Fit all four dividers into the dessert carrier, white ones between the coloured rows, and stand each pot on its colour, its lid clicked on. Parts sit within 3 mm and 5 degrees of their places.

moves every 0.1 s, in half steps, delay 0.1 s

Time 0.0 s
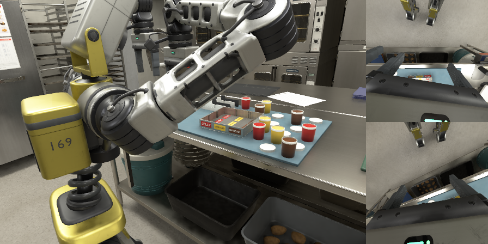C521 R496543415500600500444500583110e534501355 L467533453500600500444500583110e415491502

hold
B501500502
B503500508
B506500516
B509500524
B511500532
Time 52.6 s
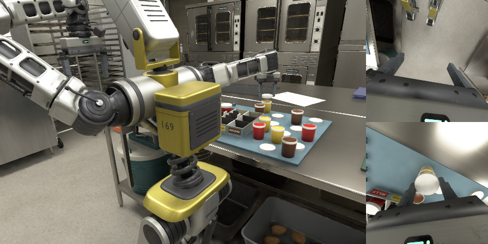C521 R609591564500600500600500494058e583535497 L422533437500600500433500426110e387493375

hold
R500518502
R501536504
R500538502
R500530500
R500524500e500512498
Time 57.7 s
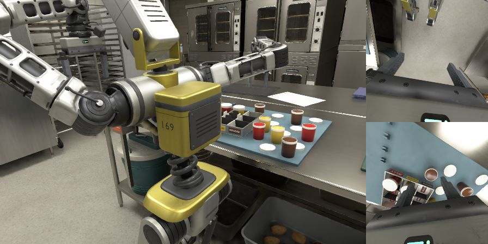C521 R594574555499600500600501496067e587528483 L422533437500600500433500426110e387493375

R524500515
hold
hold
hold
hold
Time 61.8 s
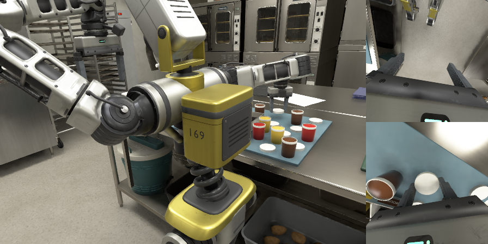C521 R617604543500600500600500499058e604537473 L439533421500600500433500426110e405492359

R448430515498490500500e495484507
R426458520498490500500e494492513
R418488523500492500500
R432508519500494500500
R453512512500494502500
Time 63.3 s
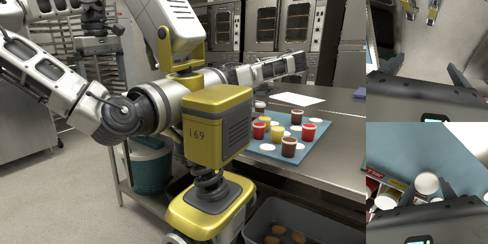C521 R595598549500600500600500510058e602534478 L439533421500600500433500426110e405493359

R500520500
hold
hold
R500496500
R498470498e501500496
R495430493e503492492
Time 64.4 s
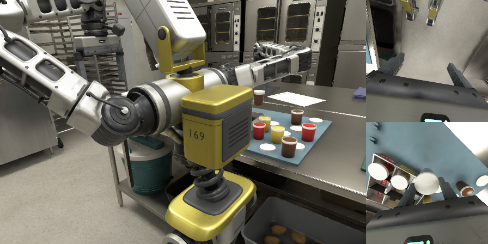C521 R590578541500600501600500510058e604531470 L439533421500600500433500426110e405493359

R459508435
R472518457
R485516478
hold
hold
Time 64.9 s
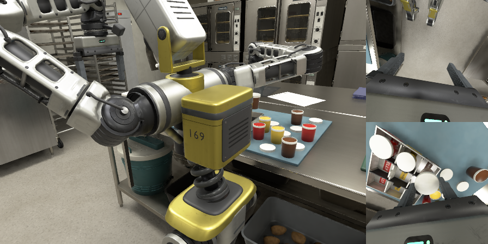C521 R580579527500600500600500510058e606530459 L439533421500600500433500426110e405493359

hold
R500522500
R500548498
R500564498
R500568500e502516502
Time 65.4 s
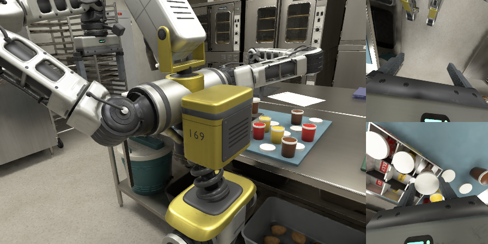C521 R580586526500600500600500510058e606531459 L439533421500600500433500426110e405493359

R500556500e502514502
R500536500e501510504
R500516500
R500504500500500500510
R500502498500500500509
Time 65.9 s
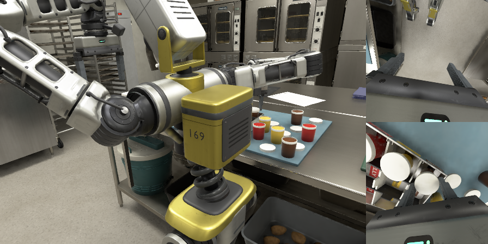C521 R580597526500600500600500510058e607534460 L439533421500600500433500426110e405493359

hold
hold
R500496500
R502482500
R508468499
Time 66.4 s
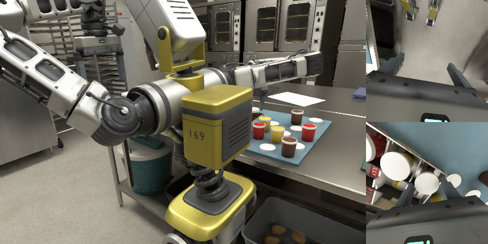C521 R580596526500600500600500510067e607534459 L439533421500600500433500426110e405493359

R532470498
R560482496
R584492495e503502475
R598498493e503508477
R602500492e503508477
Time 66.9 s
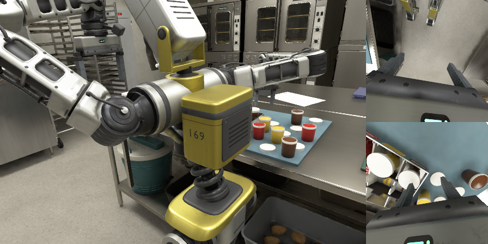C521 R595591525500600500600500510067e607533455 L439533421500600500433500426110e405493359

R602500492e500502488
R602500492e501506494
R602500492
R602500492
R602500492
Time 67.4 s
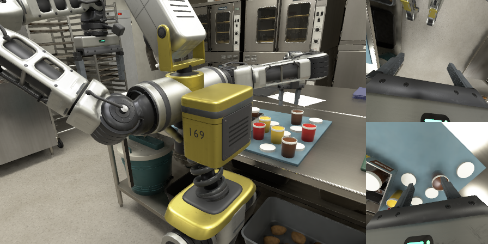C521 R624591522499600500600501510067e607534452 L439533421500600500433500426110e405492359

R602500494
R602500494
R592502496
R578504495
R546516498
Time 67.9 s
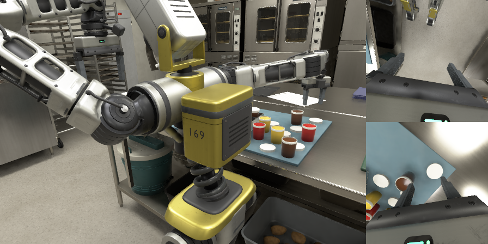C521 R651591520499600500600501510067e606536462 L439533421500600500433500426110e404492359

R518526500
R506518501
hold
hold
hold
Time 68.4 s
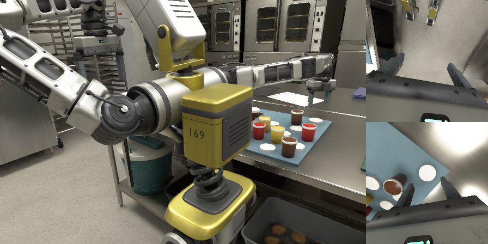C521 R655595520500600500599500510067e606538467 L439533421500600500433500426110e404492359

R500520502
R503542504
R503560504e499538506
R500570502
R500560500
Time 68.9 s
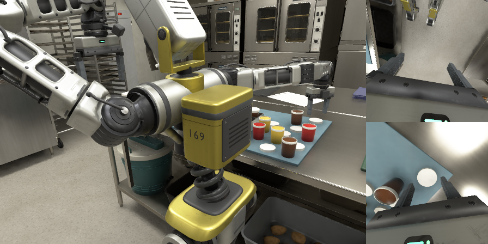C521 R655605520500600500600500510067e605543468 L439533421500600500433500426110e405493359

R500540500
R500522500
hold
hold
R500500500500500500460
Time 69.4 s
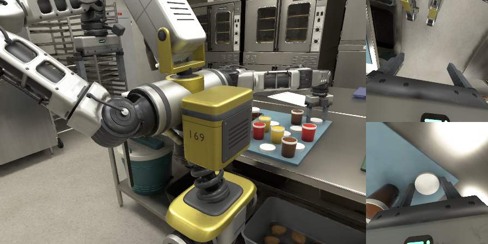C521 R655613520500600500600500510067e605549469 L439533421500600500433500426110e405493359

R500500500500500500460
R500500500500500500460
R500500500500502500490
R500496500500502500490
R500478500500500500490
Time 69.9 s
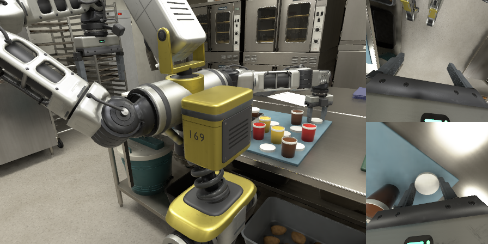C521 R655613520500600500600500509058e605549469 L439533421500600500433500426110e405493359

R498456500
R492430499
R483414496
R461416495e508456457
R438432492
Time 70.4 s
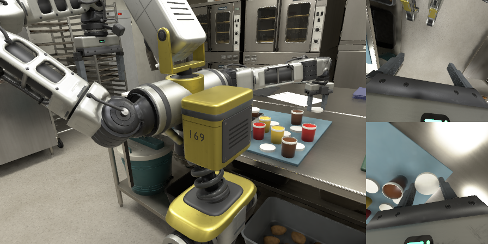C521 R652596520500600500600500509058e606540466 L439533421500600500433500426110e405493359

R420462489
R410490488
R424506490
R449514495
R475512497
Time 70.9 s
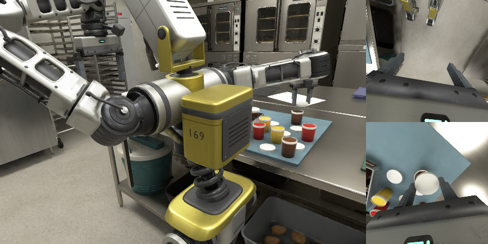C521 R632590517501600500600499509058e607534450 L439533421500600500433500426110e405493359

R492506499
hold
hold
R500518500
R500534502e502520502
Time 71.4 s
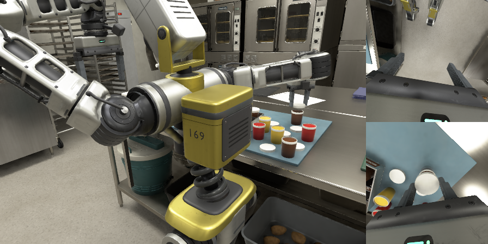C521 R630591517500600500600500509058e607534449 L439533421500600500433500426110e405493359

R500536502
R500528500
R498524500
R500522500
R500520500
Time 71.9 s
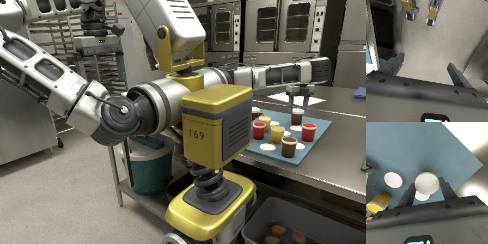C521 R630598517500600500600500509058e608538449 L439533421500600500433500426110e405493359

hold
hold
R498496500
R496472501498498500500
R486436500500496500500e497474492
R469414496500494500500e497470490
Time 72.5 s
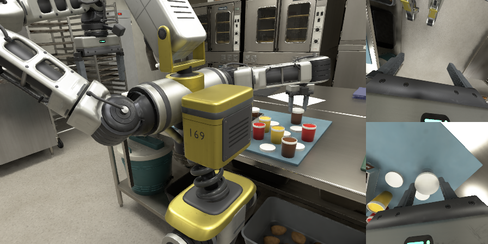C521 R630596518500600500600500510058e608536449 L439533421500600500433500426110e405493359

R445420493500494500500
R424438492500494500500
R412458492500494500500e498490482
R404474491500494502500e501510492
R402488489498494502500e503520494
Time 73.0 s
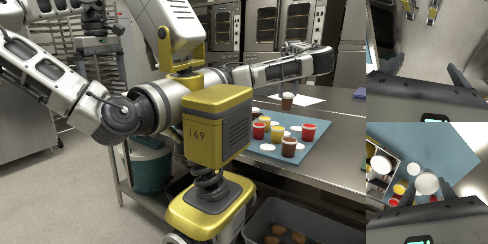C521 R613578516501600500599499516058e606529444 L439533421500600500433500426110e405493359

R400494489498494502500
R398498490500494502500
R398500490500494500500
R400504491500494500500
R404508491500494502500e500502532
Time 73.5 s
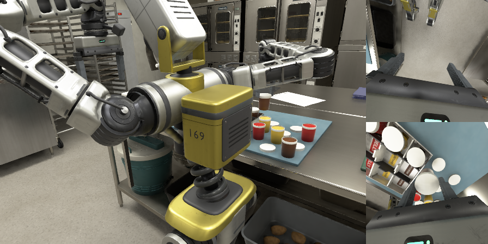C521 R586576513501600500598499521058e607530445 L439533421500600500433500426110e405493359

R424512492
R449514495498498502500
R475510497498498502500
hold
hold
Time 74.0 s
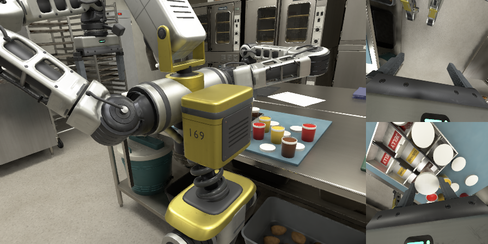C521 R568579512500600500597500525058e607530451 L439533421500600500433500426110e405493359

hold
R500522502
R501548504
R500564502
R500568500e502516502
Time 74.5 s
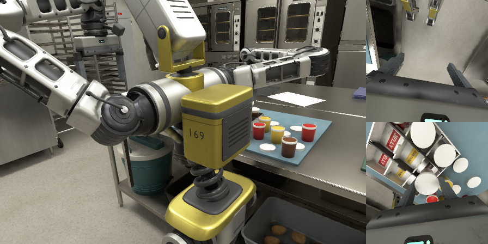C521 R568584512500600500597500525058e607531451 L439533421500600500433500426110e405493359

R500554500
R500534500
R500516500
R500506500500500500510
R500502500500500500509
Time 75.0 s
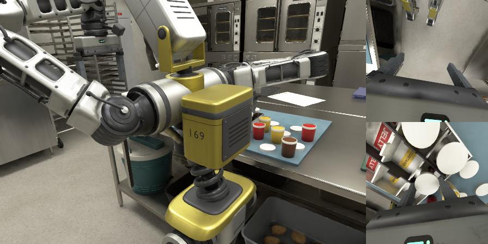C521 R568597512500600500597500525058e607533452 L439533421500600500433500426110e405493359

hold
hold
R500496500
R500476500500498500500
R500452500
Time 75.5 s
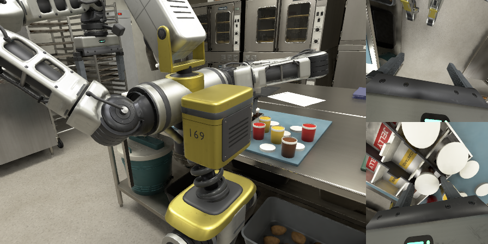C521 R568597512500600500597500525067e607533452 L439533421500600500433500426110e405493359

R500426498500496500500e499492494
R500410498500492500500e498488498
R500422498500492500500e497488505
R500444498e499492504
R500470500500498500500
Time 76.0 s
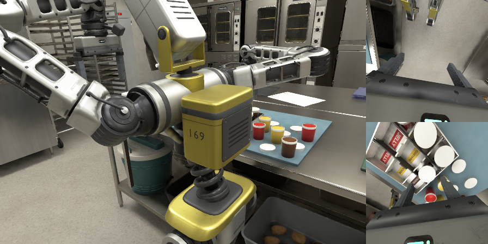C521 R568578512500600500595500530067e607530451 L439533421500600500433500426110e405493359

hold
hold
hold
B503500500
B511500500
B521500500
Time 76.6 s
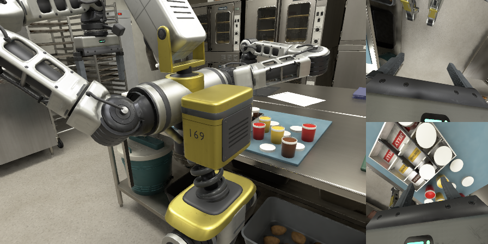C521 R568574512500600500595500531067e606530452 L439533421500600500433500426110e404493359

B532500500
B542500500
B550500500
B556500500
B561500500
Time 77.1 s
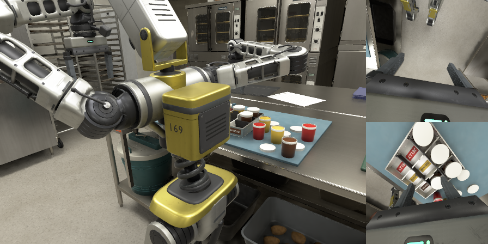C521 R554574525500600501595500531067e592530464 L425533434500600500433500426110e390493372

B564500500
B565500499
B563500499
B560500500
B555500500
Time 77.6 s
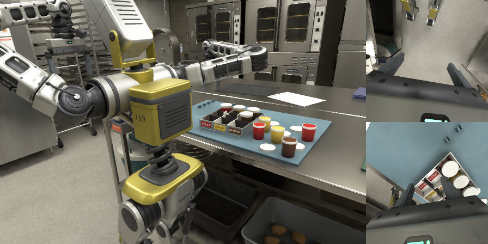C521 R527574548500600500595500531067e566530488 L398533458500600500433500426110e364493396

B549500500
B540500500
B531500500
R502500498500500500500 B520500500
B510500500
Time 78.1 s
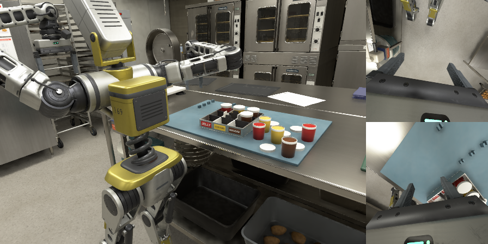C521 R508574565500600500595500531067e547530505 L379533475500600500433500426110e345493413

B502500497
B498500489
B496500480
R502500500 B496500470
B495500461
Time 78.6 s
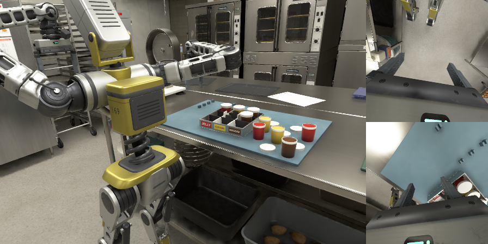C521 R511574564500600500596500528067e547530503 L379533478500600500431500428110e342493417

B494500453
R502500500 B493501446
B492501440
L500500502 B491500434
B490500429
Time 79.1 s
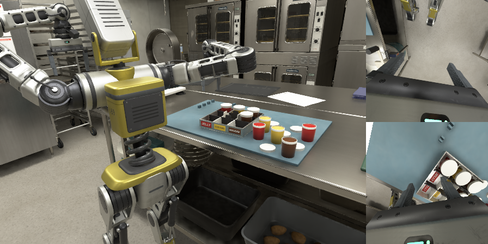C521 R533574547500600500600500509067e557530479 L387533487500600500418500442110e340493434

R502500500 B490501425
B490501422
B489501421
R500500500 B489501422
B489501423
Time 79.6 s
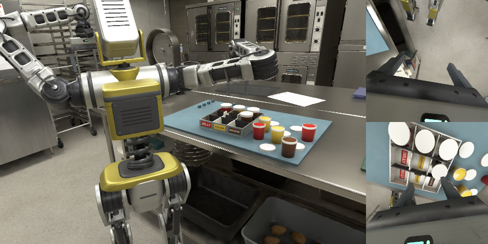C521 R560574512500600500598500480067e563530441 L403533498500600500405500468110e342493461

B490501425
B490501428
B491500433
B492500438
B493500445
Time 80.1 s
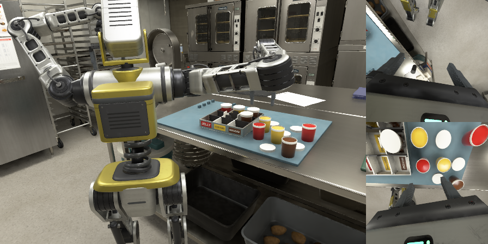C521 R575574473500600500588500453067e558530404 L420533504500600500400500496110e352493485

B493500452
B494500460
R500500502 L500500498 B496501469
L498500500 B497501479
B498500488
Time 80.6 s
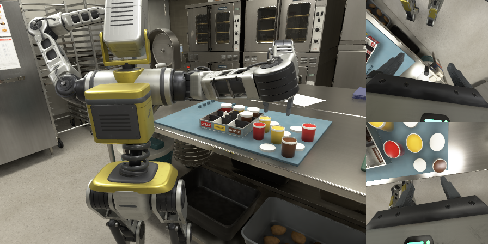C521 R579574447500600500579500438067e550530382 L432533504500600500401500514110e361493499

R498500502 L498500500
hold
hold
R500500500
hold
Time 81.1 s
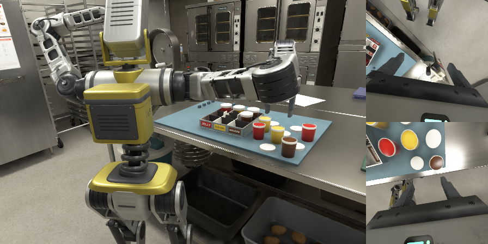C521 R578574445500600500577500437067e549530380 L433533504500600500401500516110e362493500

hold
hold
R515504518500498500500
R531508536
R546512556500496500500
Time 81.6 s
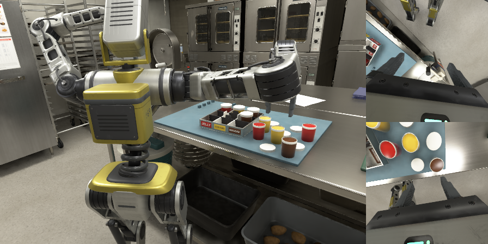C521 R581574447500600500578500437067e551530381 L432533504500600500401500516110e362493500

R558514571500494500500
R563514578500494500500
R565516580500494500500e563516576
R565516578500494498500e557522581
R565514578500494498500e550522584
